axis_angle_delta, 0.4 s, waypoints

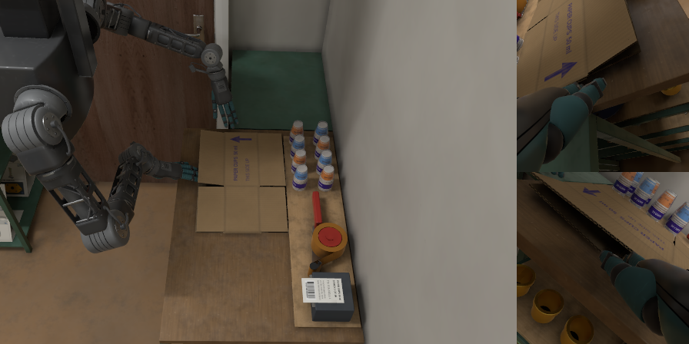R 278 73 -18, 4 7 -100, 97 23 6, 32, tips 55 104 75, 25 143 95, 3 157 97, -16 146 96. L 421 422 30, 1 26 -96, -41 88 24, 29, tips 56 -104 74, 27 -143 97, 4 -153 102, -17 -142 101. Base. Camera 520 -1081 1398, 3 65 -76, 100 1 5

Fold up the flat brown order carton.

right position: -0.1 -0.2 -0.4; rotation: -0.15 0.96 -0.23 1.7; gripper: 2.9; thumb: 0.0 0.0 0.0; index: 0.1 0.1 0.2; middle: 0.3 -0.7 0.8; ring: -0.4 -0.5 0.5
left position: 0.0 -0.2 -1.8; rotation: 0.93 -0.30 -0.20 0.1; gripper: 3.0; thumb: 0.0 0.0 0.0; index: 0.0 0.0 0.0; middle: 0.0 0.0 0.0; ring: -0.1 -0.4 -0.5
